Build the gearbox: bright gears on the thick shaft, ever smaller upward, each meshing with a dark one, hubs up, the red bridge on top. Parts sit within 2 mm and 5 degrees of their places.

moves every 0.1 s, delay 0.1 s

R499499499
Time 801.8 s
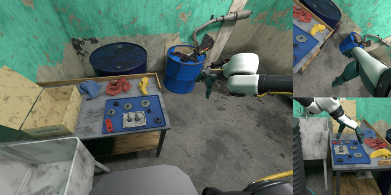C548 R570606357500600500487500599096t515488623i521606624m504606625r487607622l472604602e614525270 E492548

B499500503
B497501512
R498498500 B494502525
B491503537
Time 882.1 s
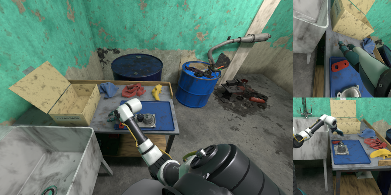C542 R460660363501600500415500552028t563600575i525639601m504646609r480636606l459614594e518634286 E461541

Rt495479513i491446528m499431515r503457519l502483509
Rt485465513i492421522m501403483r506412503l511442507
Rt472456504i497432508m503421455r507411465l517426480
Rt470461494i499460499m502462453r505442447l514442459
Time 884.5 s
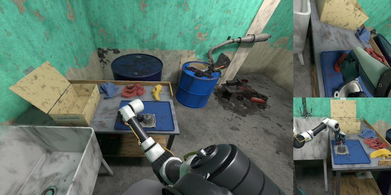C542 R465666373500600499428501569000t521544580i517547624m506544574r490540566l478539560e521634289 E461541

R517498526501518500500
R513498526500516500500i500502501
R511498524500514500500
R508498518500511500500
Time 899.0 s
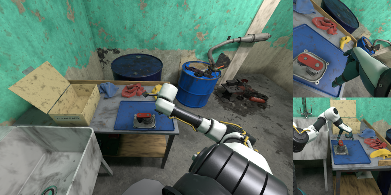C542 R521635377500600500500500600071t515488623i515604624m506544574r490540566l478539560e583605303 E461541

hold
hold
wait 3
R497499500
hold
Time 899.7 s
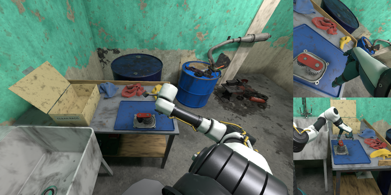C542 R521635377500600500500500600071t515488623i515604624m506544574r490540566l478539560e583605303 E461541

hold
R499499499
hold
hold
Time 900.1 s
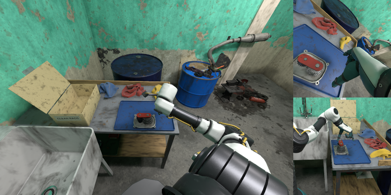C542 R520635377500600500500500600071t515488623i515604624m506544574r490540566l478539560e582606303 E461541

hold
hold
hold
hold
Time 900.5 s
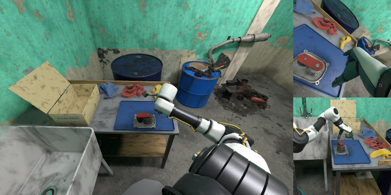C542 R520635377500600500500500600071t515488623i515604624m506544574r490540566l478539560e582606303 E461541

hold
hold
hold
hold
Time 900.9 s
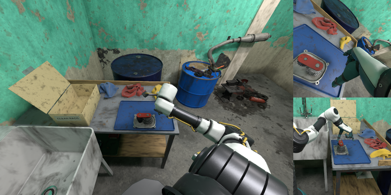C542 R520635377500600500500500600071t515488623i515604624m506544574r490540566l478539560e582606303 E461541

done
